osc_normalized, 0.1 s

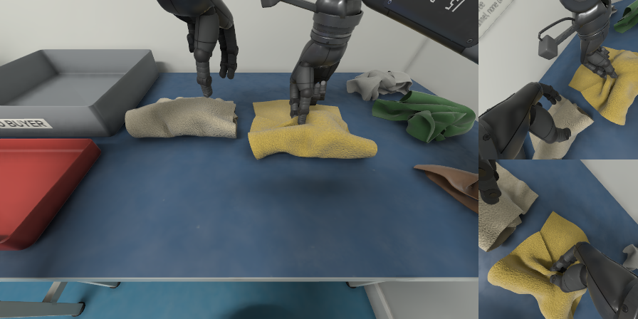R 635 -128 822, -53 0 -85, 85 0 -53, 0, tips 16 35 125, 24 49 125, 5 50 126, -10 40 58, -21 40 53. L 639 38 903, 0 0 -100, -93 37 0, 60, tips 15 -9 125, 23 -84 125, 7 -84 125, -10 -41 66, -21 -39 60. Base. Head 0 20. Camera 333 0 1033, 66 0 -75, 0 -100 0

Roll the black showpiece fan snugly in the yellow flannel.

[-0.004, 0.000, 0.045, 0.000, -0.031, 0.000, 1.00, 0.000, 0.000, 0.000, 0.000, 0.000, 0.000, 0.000, 0.000, 0.000, 0.000, 0.000, 0.000, 0.000, 0.000, 0.000, 0.000, 0.000, 0.000, 0.000, 0.000, 0.000, -0.24, 0.000, 0.000, 0.000, 0.000, 0.000, 0.000, 0.000, 0.000, 0.000, 0.000, 0.000, 0.000, 0.000, 0.000, 0.000, 0.000, 0.000, 0.000, 0.000, 0.000]
